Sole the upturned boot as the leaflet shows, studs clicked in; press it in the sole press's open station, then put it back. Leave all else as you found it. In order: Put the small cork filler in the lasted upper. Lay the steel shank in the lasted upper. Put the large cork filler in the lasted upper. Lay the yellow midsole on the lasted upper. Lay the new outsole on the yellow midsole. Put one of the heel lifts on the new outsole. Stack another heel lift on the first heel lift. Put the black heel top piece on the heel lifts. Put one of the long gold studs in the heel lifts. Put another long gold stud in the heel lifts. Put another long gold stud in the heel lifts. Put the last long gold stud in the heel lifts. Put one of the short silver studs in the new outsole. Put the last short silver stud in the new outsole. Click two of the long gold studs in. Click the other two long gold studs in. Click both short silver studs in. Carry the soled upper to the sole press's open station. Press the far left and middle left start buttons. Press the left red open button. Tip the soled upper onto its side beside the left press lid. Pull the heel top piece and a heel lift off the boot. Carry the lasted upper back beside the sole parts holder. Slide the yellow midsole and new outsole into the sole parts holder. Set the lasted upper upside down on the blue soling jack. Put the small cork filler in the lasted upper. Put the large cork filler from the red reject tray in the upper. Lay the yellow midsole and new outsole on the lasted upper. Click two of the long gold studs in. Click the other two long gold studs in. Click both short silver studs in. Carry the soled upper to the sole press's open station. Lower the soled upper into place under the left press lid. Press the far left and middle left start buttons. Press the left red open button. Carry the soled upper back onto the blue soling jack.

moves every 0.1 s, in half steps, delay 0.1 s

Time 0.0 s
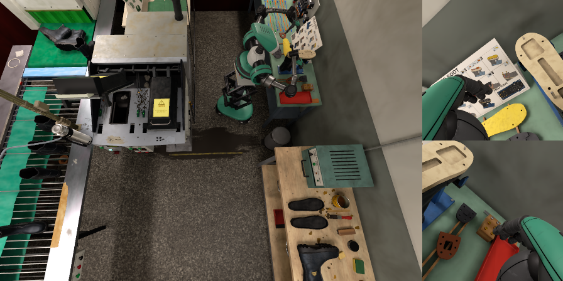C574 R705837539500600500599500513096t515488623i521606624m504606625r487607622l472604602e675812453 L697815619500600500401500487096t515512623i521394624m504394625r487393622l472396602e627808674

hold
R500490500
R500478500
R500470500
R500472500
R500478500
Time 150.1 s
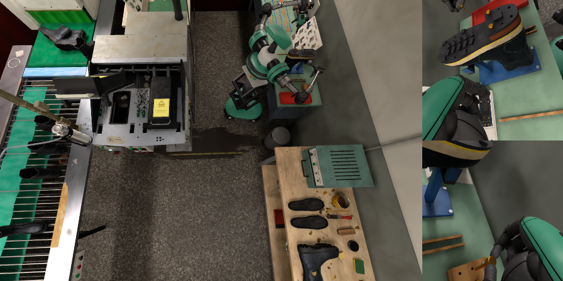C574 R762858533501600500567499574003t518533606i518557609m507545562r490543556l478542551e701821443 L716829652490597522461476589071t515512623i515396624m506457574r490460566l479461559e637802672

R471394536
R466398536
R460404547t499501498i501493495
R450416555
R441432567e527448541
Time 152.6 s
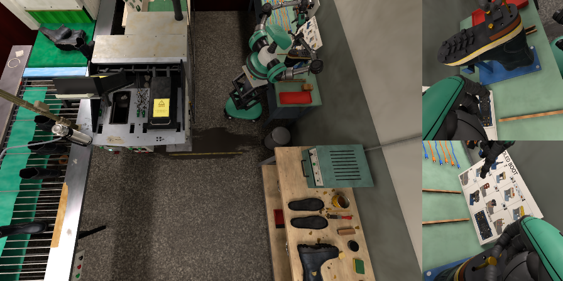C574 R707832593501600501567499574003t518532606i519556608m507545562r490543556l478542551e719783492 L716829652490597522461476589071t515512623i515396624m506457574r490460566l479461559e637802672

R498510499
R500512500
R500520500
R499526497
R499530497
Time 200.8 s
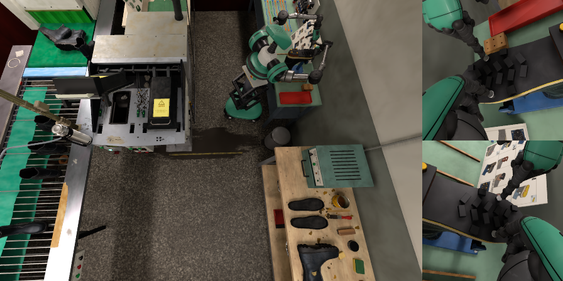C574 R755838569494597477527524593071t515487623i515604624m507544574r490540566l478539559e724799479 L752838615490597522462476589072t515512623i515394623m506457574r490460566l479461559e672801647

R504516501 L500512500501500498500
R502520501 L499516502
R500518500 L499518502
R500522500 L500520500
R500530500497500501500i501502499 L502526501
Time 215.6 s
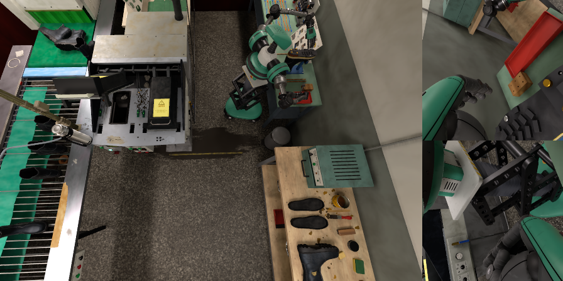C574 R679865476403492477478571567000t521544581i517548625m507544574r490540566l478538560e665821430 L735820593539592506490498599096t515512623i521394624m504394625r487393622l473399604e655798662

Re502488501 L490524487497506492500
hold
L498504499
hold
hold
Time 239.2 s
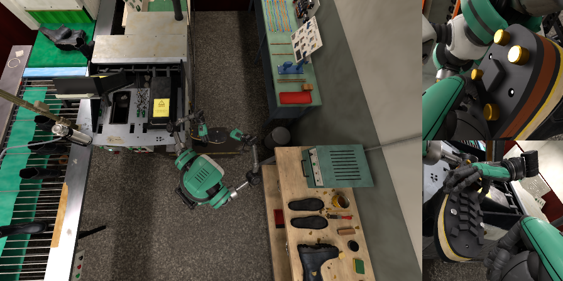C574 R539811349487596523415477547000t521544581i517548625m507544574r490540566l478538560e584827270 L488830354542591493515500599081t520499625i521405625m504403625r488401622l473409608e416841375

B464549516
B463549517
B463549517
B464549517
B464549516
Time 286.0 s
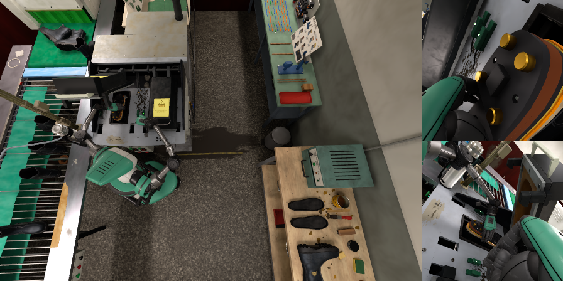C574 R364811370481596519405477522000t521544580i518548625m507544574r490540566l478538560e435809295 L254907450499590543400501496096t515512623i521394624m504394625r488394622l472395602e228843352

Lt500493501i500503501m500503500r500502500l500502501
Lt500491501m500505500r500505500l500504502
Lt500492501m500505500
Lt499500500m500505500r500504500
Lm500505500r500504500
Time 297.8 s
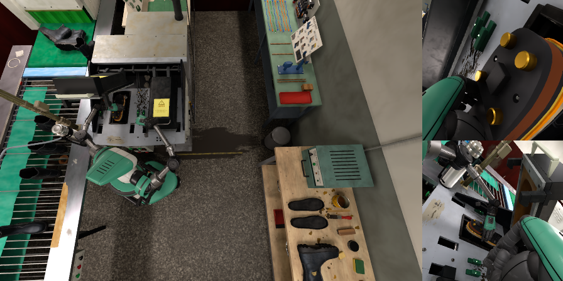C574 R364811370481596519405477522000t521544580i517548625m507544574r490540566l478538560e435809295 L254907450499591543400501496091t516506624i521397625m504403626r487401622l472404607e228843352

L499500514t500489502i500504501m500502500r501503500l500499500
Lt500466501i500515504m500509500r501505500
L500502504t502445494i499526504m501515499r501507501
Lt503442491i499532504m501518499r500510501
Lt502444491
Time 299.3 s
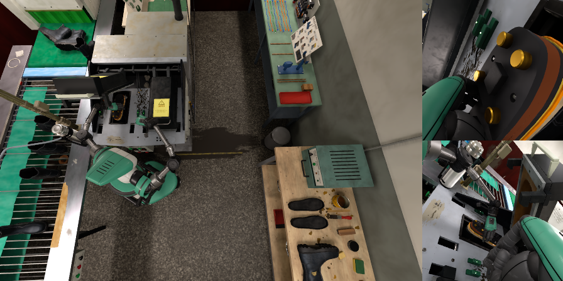C574 R364811370481596519405477522000t521544580i518548625m507544574r490540566l478538560e435809295 L254907452500590543400501496087t516502624i520397625m504404626r487403622l472404606e229845353

L499510502
L499512502
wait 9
L499506502
L499500502t500457497i501523504m500512500r500506501
Lt500485501i500507502m500504500r500502500
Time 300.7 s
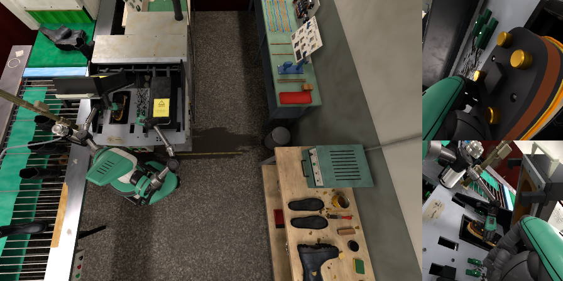C574 R364811370481596519405477522000t521544580i518548625m507544574r490540566l478538560e435809295 L254907452499590543400501496087t516502624i520397625m504404626r487403622l472404606e229845353

L497500501t500501500i500499500m500499500r500499500
Li500498499m500498500r500498500l500499499
Lt499501500m500498500r500498500l500498499
Lt499501501m500498500r500497500l500497499
Lt499505500i500499500m500493500r500494500l500495498
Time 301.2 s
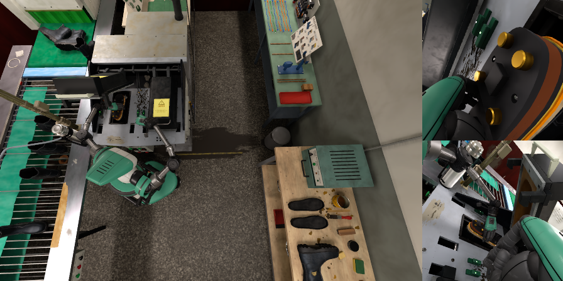C574 R364811370481596519405477522000t521544580i518548625m507544574r490540566l478538560e435809295 L254907452499590543400501496093t516507624i520396625m504402626r487401622l472402606e229845353

Lt499506499i501498500m500493500r500493500l500495497
Li501498500m500494500
Li501498499l500497498
L502498501i500499500r501500500
L500486500500498500500t500499501
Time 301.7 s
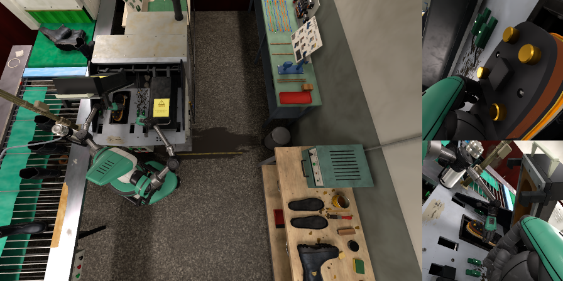C574 R364811370481596519405477522000t521544580i517548625m507544574r490540566l478538560e435809295 L254907452499590543400500496096t515514622i521395624m504394626r487393622l473399604e229845353

L499478502
L499484508500498500500
L499498513
L498514510
L499520504
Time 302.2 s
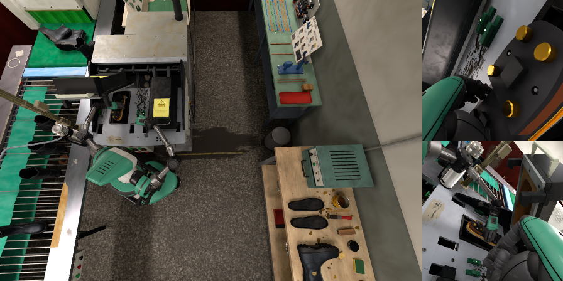C574 R364811370481596519405477522000t521544580i517548625m507544574r490540566l478538560e435809295 L254904454498590543400500495096t515512623i521394624m504394626r488393622l473399604e230845354

L500516500
hold
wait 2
Lt500499500
hold
hold
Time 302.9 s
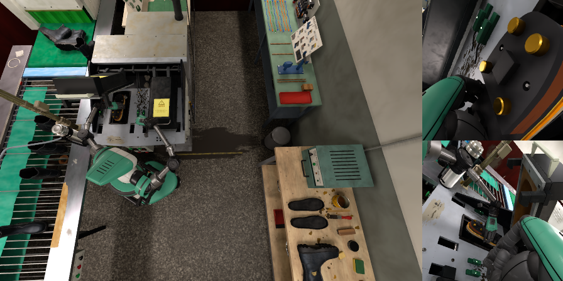C574 R364811370481596519405477522000t521544580i518548625m507544574r490540566l478538560e435809295 L253907454498590543400500495096t515513623i521394624m504394626r488393622l473399604e231846355

L501500498
hold
hold
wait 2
L499500491
L500500485
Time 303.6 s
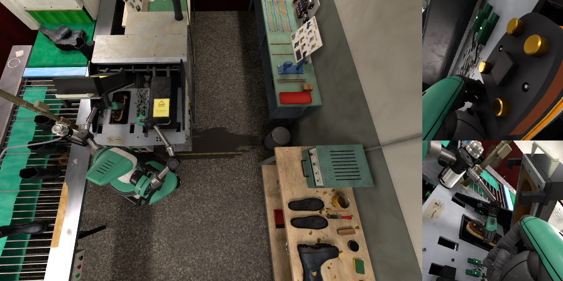C574 R364811370481596519405477522000t521544580i517548625m507544574r490540566l478538560e435809295 L254907454498590543400500495096t515512623i521394624m504394626r488393622l473399604e231846354

L499500487
hold
hold
Lt500492502i500504502m500503500r500503500l499503502
Lt500489502m500505500r500505500l499505503
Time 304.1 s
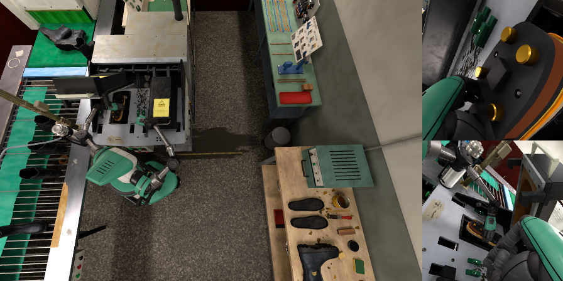C574 R364811370481596519405477522000t521544580i518548625m507544574r490540566l478538560e435809295 L254907452498590543400500495096t515511623i521394624m504394626r488394622l473399604e229844353

Li500501500l500505502
Lt500498501m500504500r500504500l500504502
Lm500504499r500504500
Lm500504499r500504500l500504502
Lt500497501m500505500r500499500
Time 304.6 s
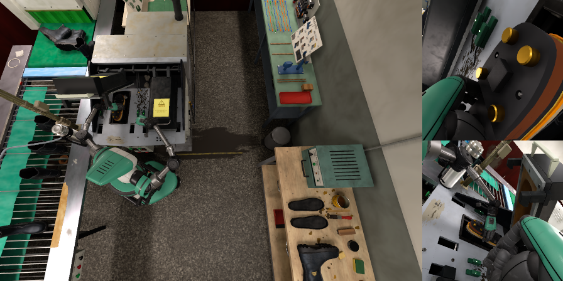C574 R364811370481596519405477522000t521544580i517548625m507544574r490540566l478538560e435809295 L254907452498590543400500495096t515510624i521394624m504401625r488400622l472405607e229844353

Lt500488503i500505502m500502501r500501500l500498499
Lt501465503i500516504m500508500r500504501l500496498
Lt502444498i500527505m500514500r500506501
Lt503441494i500532504m500518499r500509501
L500502500i499533504m500519499r500510501
hold
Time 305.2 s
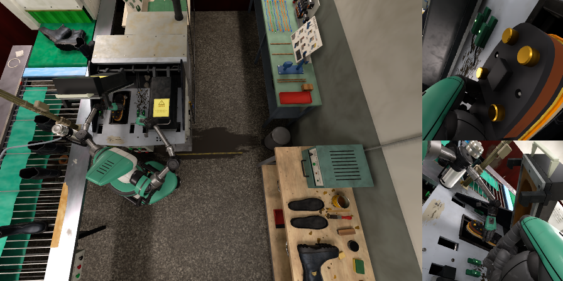C574 R364811370481596519405477522000t521544580i518548625m507544574r490540566l478538560e435809295 L253907451498590543400500495087t515501625i520397625m504402625r488399622l473407608e229844353

Li500530503r500511501
L500504500
hold
L500506500
L500508500i500526503
hold
L500510500
hold
L499512502
hold
L499514502
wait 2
L500508500
L500502500t501459498i500520503m500514500r500508501l500497499
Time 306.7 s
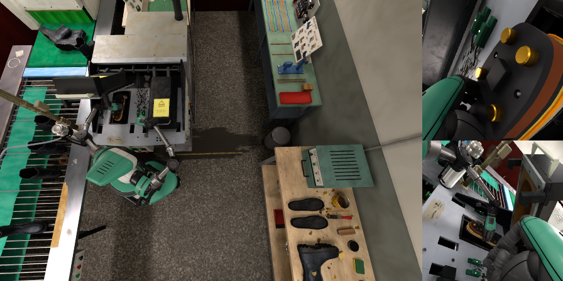C574 R364811370481596519405477522000t521544580i518548625m507544574r490540566l478538560e435809295 L253907451498590543400500495086t515502625i520400626m504402625r487400622l473407608e229845353

Lt500486501i500507501m500505500r500503501l500499500
Lt500501500i500499500m500499500r500499500
L500500500t500501500i500498500r500498500
Lt500501501i500498500m500498500r500498500l500499499
Lt500500501i500501500m500498500r500498500l500498499
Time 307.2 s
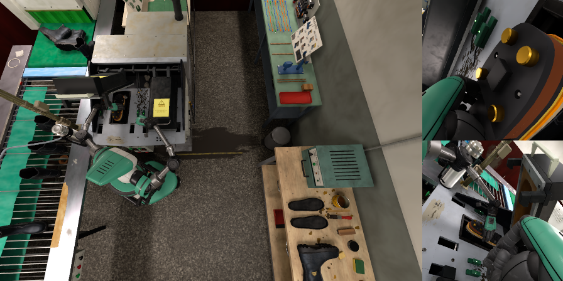C574 R364811370481596519405477522000t521544580i517548625m507544574r490540566l478538560e435809295 L254907451498590543400500495093t515506624i520395624m504401625r487399622l473406607e229844353

Lt500503499i500501500m500493500r500495500l500494497
Lt500502499i501501500l499491496
L499502502l499492496
Lt501501500i502498500
hold
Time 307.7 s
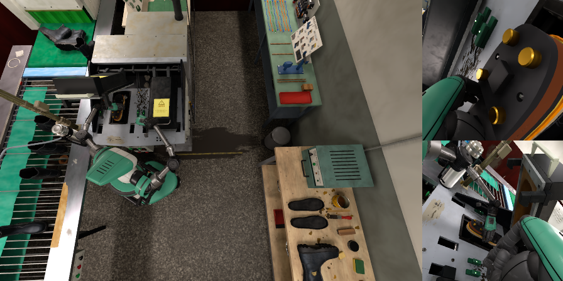C574 R364811370481596519405477522000t521544580i518548625m507544574r490540566l478538560e435809295 L254907452498590543400500495096t515512623i520397625m503394625r487393622l472396603e229844353

Li501497499
Li500499500
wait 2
L501498496
L500498494m501503500r500503500l500503501
L500498494m501505500r500505500l500504502
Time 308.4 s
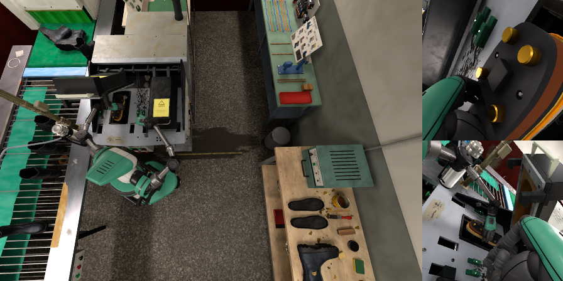C574 R364811370481596519405477522000t521544580i518548625m507544574r490540566l478538560e435809295 L254907451498590543400500495096t515514622i521395624m503394625r487393622l472397603e229844352

Lm500505500r500505500l500505502
Lm500505500r500505500l500505503
Lm500505500r500505500l500505502
Lm500505500r500505500l500505502
Lm500505500r500505500l500504501
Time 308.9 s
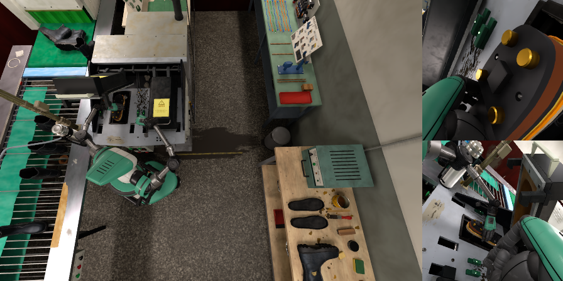C574 R364811370481596519405477522000t521544580i517548625m507544574r490540566l478538560e435809295 L254907451498590543400500495096t515514623i521395624m504401625r487401622l473407608e228844352

Lt500498501i500501500m500501500r500501500l500505501
Lt500478505i499511503m500505500r500503500l500494498
Lt501455504i499521504m500510500r500506501
Lt502438499i499528504m500516499r501508501
L500502500t502442498i500529503r501510501l500498499
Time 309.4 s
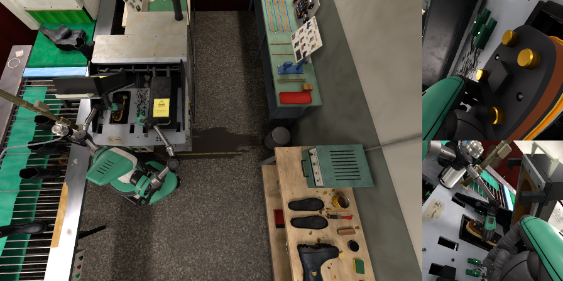C574 R364811370481596519405477522000t521544580i517548625m507544574r490540566l478538560e435809295 L254907451498590543400500495094t515510624i521398625m504404625r487402621l472405607e228844352

L500504500i500530503m500515499
L498506499m500515499r500510501
hold
L497508501
L499510502
L499512502
hold
L498514499
L498516499
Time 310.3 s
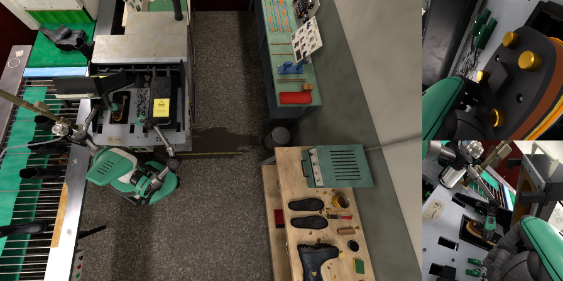C574 R364811370481596519405477522000t521544580i518548625m507544574r490540566l478538560e435809295 L254907450498590543400500495088t515506624i520399626m504406626r487404622l473405607e228844352

hold
L499518502
hold
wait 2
L499510502t504447498i501528503
L497502501
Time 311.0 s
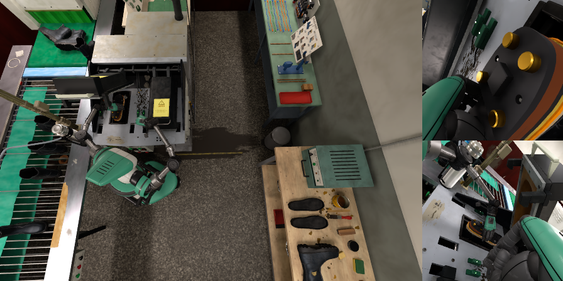C574 R364811370481596519405477522000t521544580i517548625m507544574r490540566l478538560e435809295 L254907450498590543400500495088t514506624i520400626m504406626r487404622l473405607e228844352

L499494502
L499486502
L500478500
L500472500i499525503m499513499
hold
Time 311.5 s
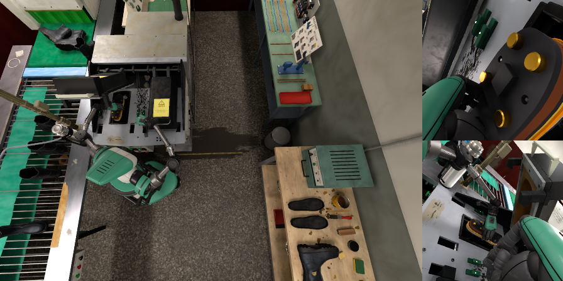C574 R364811371481596519405477522000t521544580i518548625m507544574r490540566l478538560e435809295 L253906451497591542400499495087t517507624i522402627m505407626r488405622l473405607e228843352

L503476499
Lt497446497
hold
Lt495446497
L500478494
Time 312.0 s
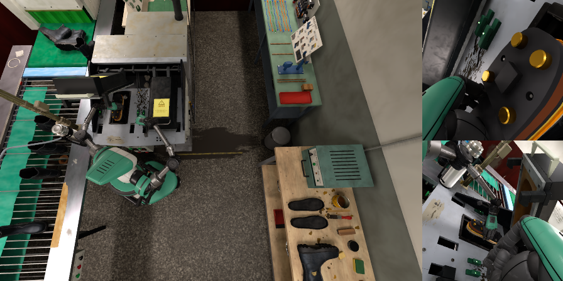C574 R364811371481596519405477522000t521544580i518548625m507544574r490540566l478538560e435809295 L253904451498590543400500495087t520506625i521402627m504407626r487406622l473405607e228843351

L501474492
L500462494
L502458494t495447497i500523502m500513499
L501464496
hold
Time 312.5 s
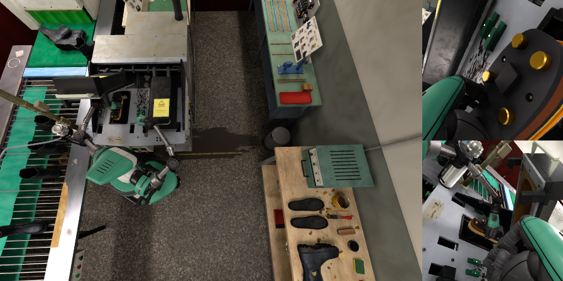C574 R364811371481596519405477522000t521544580i517548625m507544574r490540566l478538560e435809295 L254899451498590543400500495087t517506625i522402627m504407626r487405622l473405607e227841351

hold
hold
hold
hold
L500484494t495447497m500513499
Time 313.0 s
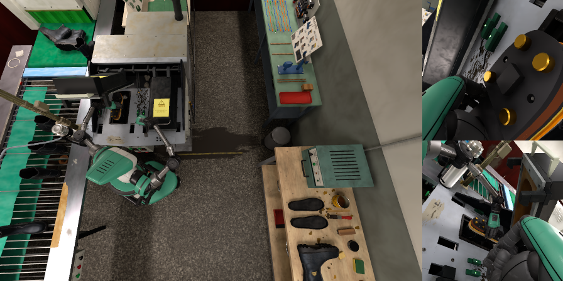C574 R364811371481596519405477522000t521544580i518548625m507544574r490540566l478538560e435809295 L254899451498590543400500495087t517506625i522402627m504407626r488405622l473405607e227841351

L501484492
hold
hold
hold
L504470495497498501500
L506452496
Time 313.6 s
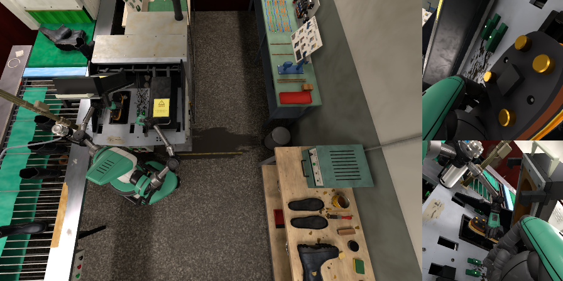C574 R364811371481596519405477522000t521544580i517548625m507544574r490540566l478538560e435809295 L254899451498590543400500495087t515506624i522402627m504407626r488405622l473405607e227841350

L508438497497498501500t502444496i498525502m500513498r500506500
L509440495496498500500
L509444495496498500500
L508450497496498500500
L503466497
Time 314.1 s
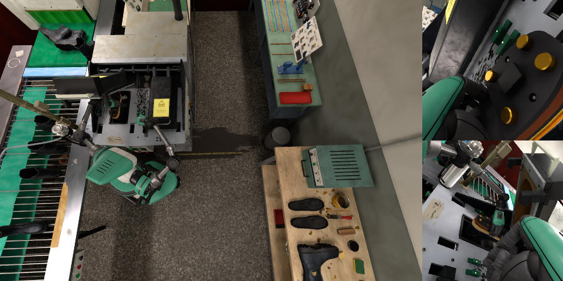C574 R364811371481596519405477522000t521544580i517548625m507544574r490540566l478538560e435809295 L255889450497592539400500493086t517506625i522402627m504407626r488405622l473405607e227840351

hold
L500488494t498445496r500507500
hold
hold
L504462489504498501500
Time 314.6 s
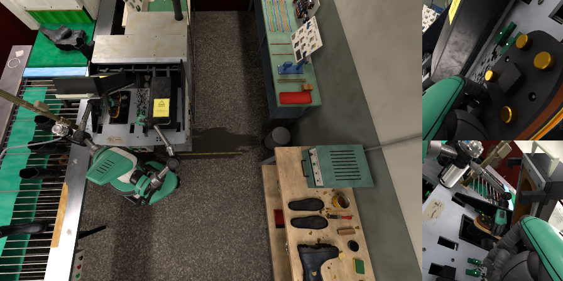C574 R364811371481596519405477522000t521544580i518548625m507544574r490540566l478538560e435809295 L255886451497592538400500493086t517506625i522402627m504407626r488405622l473405607e228840351

L507438483506496502500t497445496
L508420480508496501500t500445496
L510422476508496501500
L509422478508496501500
L508424480506496500500
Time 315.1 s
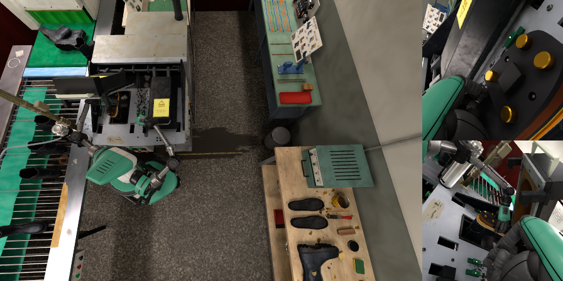C574 R364811371481596519405477522000t521544580i518548625m507544574r490540566l478538560e435809295 L257875448495591542401499490086t518506625i522402627m504407626r488405622l473405607e224836347

L508424480506496500500m500512499r500505500
L509424478506494500500e490492483
L507426477507494503500
L506430479506496502500
L504438478506498502500
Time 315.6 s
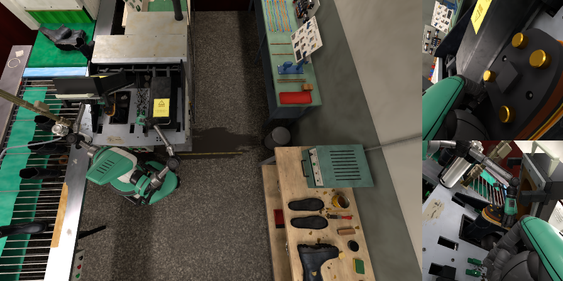C574 R364811371481596519405477522000t521544580i518548625m507544574r490540566l478538560e435809295 L258859444492588546401499485086t519506625i521402627m505407626r488405622l473405607e222832342

L506438479506498500500
L507442473506498500500t497445496r500504500
L506446464
L507462449
L508476436498500499500
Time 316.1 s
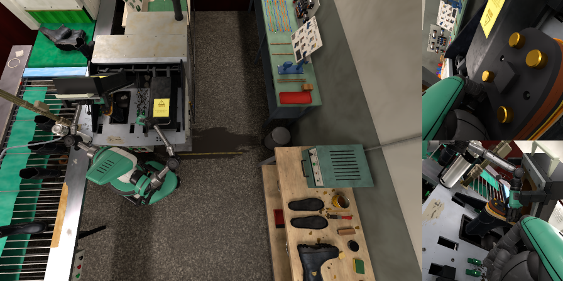C574 R364811371481596519405477522000t521544580i517548625m507544574r490540566l478538560e435809295 L259847439491586550401499483086t519506625i521402627m505407626r488405622l473405607e220830338

L508486430496500500500
L508488430496500500500t496445496r500503500
L510486431496502500500
L512486432496502499500m499513498r500498500
L517494431494504500500t501459489i499520497m500513498r500508500l500501500
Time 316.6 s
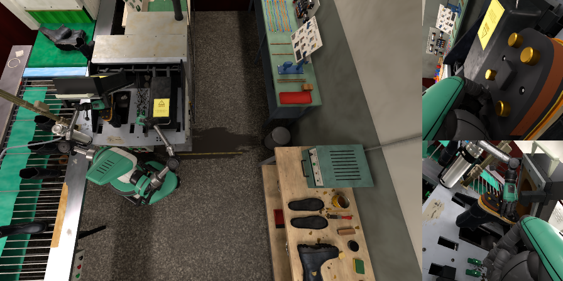C574 R364811370481596519405477522000t521544580i518548625m507544574r490540566l478538560e435809295 L261845423491587548401499483058t518486627i521414629m505412626r488408622l473405607e216825324

L514510437493504502500t507464473i499537482m500532495r500508500l500506502
L517510440494506500500t499511503i501513497m499512502r500501500l500503501
L513504458i500507499m500497501r500501500l499504501
Lt497518508i499505500m500492502r500505500l499502500
Lt499507503i500507499m500503500r500505500l499501499
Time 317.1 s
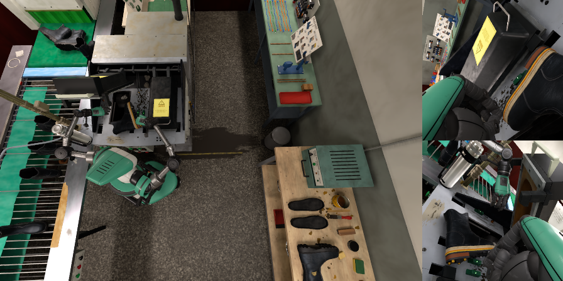C574 R364811370481596519405477522000t521544580i517548625m507544574r490540566l478538560e435809295 L265845407493589545401499487001t516454621i521443626m504434625r488411622l473413610e214824312

Li500505500m500504500r500505500
L500500500500500500500t500498500m500505500r500505500l499497498
Lm500505500l499497498
Lr500505500l499492498
Lt500498500m500505500r500505500
